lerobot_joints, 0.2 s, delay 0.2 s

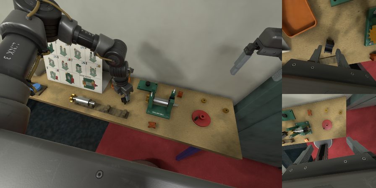R joints 139 36 -117 115 -78 37 164, 453 -269 1228, 0 0 -100, 0 -100 0, 110. L joints 101 22 -127 107 -56 1 -39, 485 191 920, 0 0 -100, -52 -85 0, 46. Torso joints 799. Base. Head 12 54. Camera 121 15 1485, 57 12 -81, 21 -98 0
{"right_j1.pos": 139.1, "right_j2.pos": 35.6, "right_j3.pos": -117.1, "right_j4.pos": 114.7, "right_j5.pos": -77.6, "right_j6.pos": 36.7, "right_j7.pos": 163.7, "right_grip.pos": 100, "left_j1.pos": 101.1, "left_j2.pos": 21.9, "left_j3.pos": -126.9, "left_j4.pos": 107.5, "left_j5.pos": -55.7, "left_j6.pos": 0.7, "left_j7.pos": -39.1, "left_grip.pos": 42, "t1.pos": 799.0, "forward.pos": 0.0, "left.pos": 0.0, "turn_left.pos": 0.0, "pan.pos": 12.3, "tilt.pos": 54.2}

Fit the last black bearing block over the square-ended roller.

{"right_j1.pos": 139.9, "right_j2.pos": 35.4, "right_j3.pos": -117.1, "right_j4.pos": 113.9, "right_j5.pos": -78.2, "right_j6.pos": 37.6, "right_j7.pos": 162.8, "right_grip.pos": 100, "left_j1.pos": 98.4, "left_j2.pos": 22.4, "left_j3.pos": -124.5, "left_j4.pos": 106.3, "left_j5.pos": -57.8, "left_j6.pos": -0.8, "left_j7.pos": -40.3, "left_grip.pos": 42, "t1.pos": 791.6, "forward.pos": 0.0, "left.pos": 0.0, "turn_left.pos": 0.0, "pan.pos": 12.3, "tilt.pos": 54.2}
